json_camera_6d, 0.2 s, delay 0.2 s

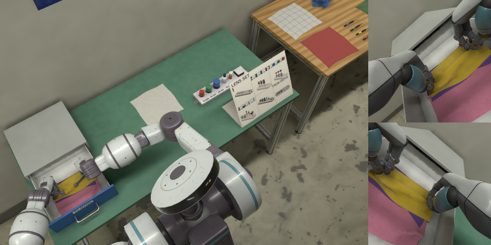R -524 281 1841, 5 53 85, -66 -62 43, 0, tips 23 62 150, 30 80 154, 6 55 152. L -679 368 1794, 4 53 85, 40 77 -50, 0, tips 20 -47 154, 30 -63 155, 6 -59 154. Base. Camera 1742, -5 -53 -85
{"right": {"position": [-0.524, 0.281, 1.841], "rotation": [-0.747, 0.582, -0.322, -0.663, -0.616, 0.425], "gripper": 0.000, "thumb": [0.023, 0.062, 0.150], "index": [0.030, 0.080, 0.154], "middle": [0.006, 0.055, 0.152]}, "left": {"position": [-0.679, 0.368, 1.794], "rotation": [0.917, -0.356, 0.178, 0.396, 0.769, -0.501], "gripper": 0.000, "thumb": [0.020, -0.047, 0.154], "index": [0.030, -0.063, 0.155], "middle": [0.006, -0.059, 0.154]}, "base": [0.000, 0.000, 0.000]}

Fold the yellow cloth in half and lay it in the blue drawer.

{"right": {"position": [-0.524, 0.282, 1.844], "rotation": [-0.747, 0.581, -0.322, -0.663, -0.616, 0.425], "gripper": 0.000, "thumb": [0.023, 0.070, 0.147], "index": [0.029, 0.074, 0.152], "middle": [0.006, 0.055, 0.151]}, "left": {"position": [-0.679, 0.370, 1.797], "rotation": [0.917, -0.356, 0.178, 0.396, 0.770, -0.501], "gripper": 0.000, "thumb": [0.023, -0.071, 0.146], "index": [0.029, -0.049, 0.150], "middle": [0.007, -0.055, 0.152]}, "base": [0.000, 0.000, 0.000]}
